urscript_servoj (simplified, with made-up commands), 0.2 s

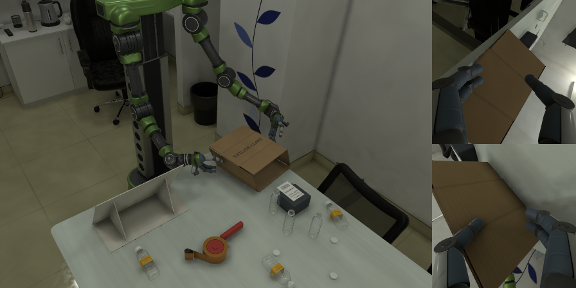R joints 8 5 68 -61 58 -101, 621 -103 843, 53 75 -41, -51 -11 -85, 73, tips 0 -46 146, 12 44 147, -12 44 147. L joints 30 25 41 -67 73 -101, 683 310 846, 61 -68 -42, 53 -5 85, 72, tips 0 46 145, 12 -44 147, -12 -44 147. Torso joints 636. Base. Camera 1639 -1123 2131, -56 55 -62, 69 72 2
right: servoj([0.1478, 0.0917, 1.1902, -1.0658, 1.0080, -1.7615])
right: rq_move(108)
right: set_thumb([0.000, -0.046, 0.146])
right: set_index([0.012, 0.044, 0.147])
right: set_middle([-0.012, 0.044, 0.147])
left: servoj([0.5157, 0.4432, 0.7081, -1.1639, 1.2659, -1.7662])
left: rq_move(108)
left: set_thumb([0.000, 0.046, 0.145])
left: set_index([0.012, -0.044, 0.147])
left: set_middle([-0.012, -0.044, 0.147])
set_torso([0.636])
set_base([0.000, 0.000, 0.0000])

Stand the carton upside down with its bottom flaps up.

right: servoj([0.1234, 0.1196, 1.1550, -1.0465, 0.9914, -1.7823])
right: rq_move(107)
right: set_middle([-0.012, 0.045, 0.147])
left: servoj([0.5164, 0.4436, 0.7086, -1.1674, 1.2640, -1.7637])
left: set_thumb([0.000, 0.046, 0.146])
left: set_middle([-0.012, -0.043, 0.147])
set_base([0.000, 0.000, -0.0001])
